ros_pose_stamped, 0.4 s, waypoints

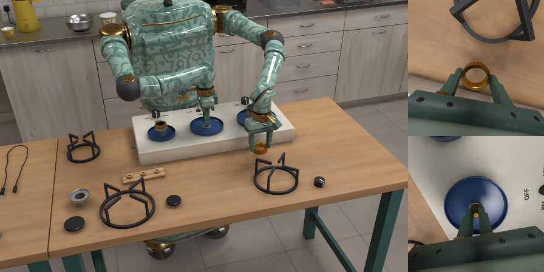R 364 12 91, 0 0 -100, -97 26 0, 13. L 577 131 57, 0 -1 -100, -10 -99 1, 58. Base. Camera 1706 -596 947, -77 34 -53, 43 90 -4
right_pose: {position: {x: 0.3637, y: 0.0118, z: 0.0906}, orientation: {x: 0.610, y: -0.793, z: 0.002, w: 0.001}}
right_gripper: {position: 0.0127}
left_pose: {position: {x: 0.5769, y: 0.1305, z: 0.0574}, orientation: {x: 0.999, y: -0.051, z: -0.002, w: 0.005}}
left_gripper: {position: 0.0576}
base: {forward: 0.0000, left: 0.0000, turn_left: 0.000}

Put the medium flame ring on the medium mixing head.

right_pose: {position: {x: 0.3632, y: 0.0122, z: 0.0893}, orientation: {x: 0.232, y: -0.973, z: 0.001, w: 0.001}}
right_gripper: {position: 0.0004}
left_pose: {position: {x: 0.5769, y: 0.1308, z: 0.1450}, orientation: {x: 0.999, y: -0.051, z: -0.004, w: 0.005}}
left_gripper: {position: 0.0460}
base: {forward: 0.0001, left: 0.0000, turn_left: 0.000}
